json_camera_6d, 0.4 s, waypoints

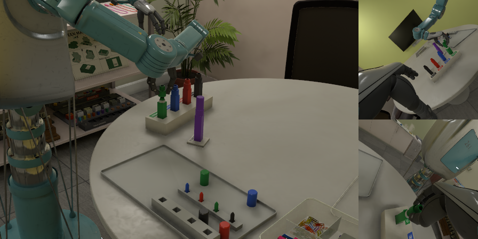R -58 -98 1531, -5 89 44, -99 1 -13, 20, tips 15 28 124, 21 64 125, 4 63 125. L -116 -354 1839, 17 94 28, -73 -7 68, 96, tips 15 12 123, 21 -106 124, 4 -106 125. Base. Camera 747, 2 -89 -45
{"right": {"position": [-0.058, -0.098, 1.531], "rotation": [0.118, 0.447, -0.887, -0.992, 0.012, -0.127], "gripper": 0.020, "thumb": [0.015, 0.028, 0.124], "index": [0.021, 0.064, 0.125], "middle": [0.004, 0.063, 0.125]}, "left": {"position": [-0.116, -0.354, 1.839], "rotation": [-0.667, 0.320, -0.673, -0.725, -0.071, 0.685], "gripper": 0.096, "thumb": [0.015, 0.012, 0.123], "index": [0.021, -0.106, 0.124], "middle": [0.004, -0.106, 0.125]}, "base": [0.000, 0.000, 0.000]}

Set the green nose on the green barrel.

{"right": {"position": [-0.057, -0.097, 1.531], "rotation": [0.116, 0.446, -0.888, -0.993, 0.027, -0.116], "gripper": 0.005, "thumb": [0.016, 0.040, 0.121], "index": [0.021, 0.056, 0.123], "middle": [0.004, 0.058, 0.124]}, "left": {"position": [-0.116, -0.354, 1.839], "rotation": [-0.667, 0.320, -0.673, -0.725, -0.070, 0.685], "gripper": 0.096, "thumb": [0.015, 0.012, 0.123], "index": [0.021, -0.106, 0.124], "middle": [0.004, -0.106, 0.125]}, "base": [0.000, 0.000, 0.000]}
